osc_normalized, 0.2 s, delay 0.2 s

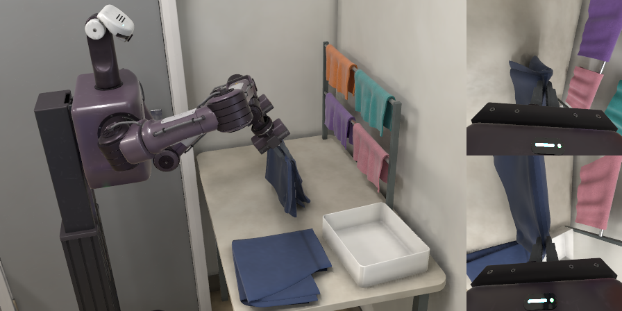R 564 -34 248, 53 -1 -85, 85 -2 53, 7. L 569 175 248, 53 -1 -85, 85 -2 53, 7. Base. Camera 155 -1503 1081, 14 87 -47, 98 -19 -7

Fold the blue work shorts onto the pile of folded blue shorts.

[-0.004, -0.003, 0.078, 0.001, -0.058, 0.000, 0.89, -0.003, -0.001, 0.078, -0.004, -0.056, -0.001, 1.00, 0.000, 0.000, 0.000]
